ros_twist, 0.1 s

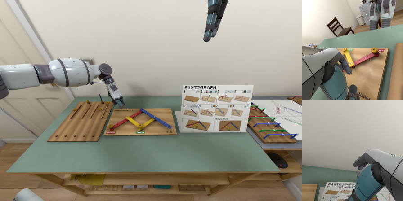R 689 -14 528, 0 0 -100, 99 -11 0, 119, tips 21 -14 152, 30 130 154, 6 130 155. L 627 436 79, 0 -1 -100, 37 93 -1, 20, tips 24 -30 133, 25 -86 135, 9 -54 93. Base. Camera 210 30 570, 72 27 -63, 35 -94 0

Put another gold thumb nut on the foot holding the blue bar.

right_twist: {linear: {x: 0.000, y: 0.000, z: 0.000}, angular: {x: 0.00, y: 0.00, z: 0.00}}
right_gripper: {position: 0.119}
right_thumb: {thumb_x: 0.000, thumb_y: 0.000, thumb_z: 0.000}
right_index: {index_x: 0.000, index_y: 0.000, index_z: 0.000}
right_middle: {middle_x: 0.000, middle_y: 0.000, middle_z: 0.000}
left_twist: {linear: {x: 0.057, y: 0.157, z: 0.001}, angular: {x: -0.02, y: 0.02, z: 1.40}}
left_gripper: {position: 0.020}
left_thumb: {thumb_x: 0.000, thumb_y: 0.000, thumb_z: 0.000}
left_index: {index_x: 0.000, index_y: 0.000, index_z: 0.000}
left_middle: {middle_x: 0.000, middle_y: 0.000, middle_z: 0.000}
cmd_vel: {linear: {x: 0.000, y: 0.000}, angular: {z: 0.00}}
